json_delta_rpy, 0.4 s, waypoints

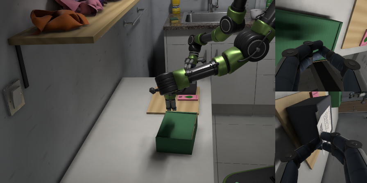R 335 -472 94, 53 77 -34, 19 28 94, 0, tips 0 -6 145, 12 7 146, -12 8 146. L 570 48 157, -16 -39 -91, -30 -86 42, 0, tips 0 4 144, 12 -5 146, -12 -5 146. Base. Camera 901 1335 822, -13 -91 -40, -98 17 -8

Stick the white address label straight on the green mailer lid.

{"right": {"position": {"x": 0.7, "y": -0.9, "z": 66.1}, "rotation": {"roll": -0.1, "pitch": 0.2, "yaw": -0.3}, "thumb": {"thumb_x": 0.0, "thumb_y": 9.5, "thumb_z": -4.7}, "index": {"index_x": 0.0, "index_y": -6.6, "index_z": -2.8}, "middle": {"middle_x": 0.0, "middle_y": -8.1, "middle_z": -3.4}}, "left": {"position": {"x": -0.1, "y": 0.0, "z": 0.1}, "thumb": {"thumb_x": 0.0, "thumb_y": -1.6, "thumb_z": -0.6}, "index": {"index_x": 0.0, "index_y": 0.4, "index_z": -0.7}, "middle": {"middle_x": 0.0, "middle_y": 1.1, "middle_z": -0.1}}, "base": {"forward": -0.1, "left": -0.2, "turn_left": 0.0}}
